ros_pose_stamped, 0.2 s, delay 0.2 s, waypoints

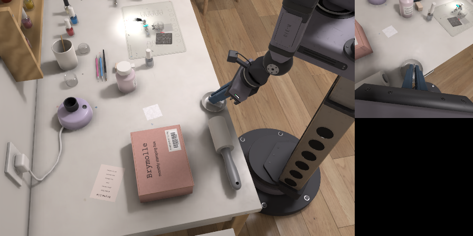R 246 300 772, 53 6 -85, 12 -99 0, 8. Camera -17 894 1593, 32 -47 -83, -83 -56 0
pose: {position: {x: 0.2456, y: 0.2997, z: 0.7716}, orientation: {x: -0.959, y: -0.057, z: -0.278, w: 0.016}}
gripper: {position: 0.0076}

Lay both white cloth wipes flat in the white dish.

pose: {position: {x: 0.2475, y: 0.3010, z: 0.7699}, orientation: {x: -0.960, y: -0.058, z: -0.274, w: 0.016}}
gripper: {position: 0.0116}
